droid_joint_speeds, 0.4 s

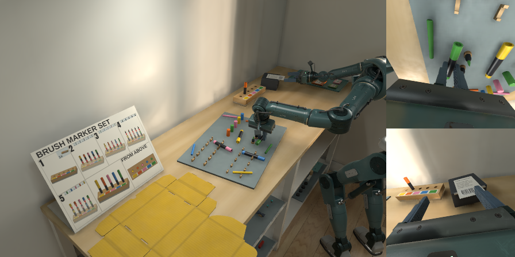R joints 78 -10 -112 43 -54 -14 -27, 661 209 109, 67 72 -18, 74 -68 0, 110. L joints 114 126 -110 83 96 -88 -91, 161 644 43, 22 -26 -94, 77 63 0, 16. Torso joints 354. Base. Camera -837 1265 795, 82 -23 -53, -27 -96 0

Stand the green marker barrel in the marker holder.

[0.00, 0.00, 0.00, 0.00, 0.01, 0.00, -0.01, 0.00, -0.03, 0.00, 0.17, 0.04, 0.01, -0.14, 0.06, 1.00, -0.001, 0.000, 0.000, 0.000]
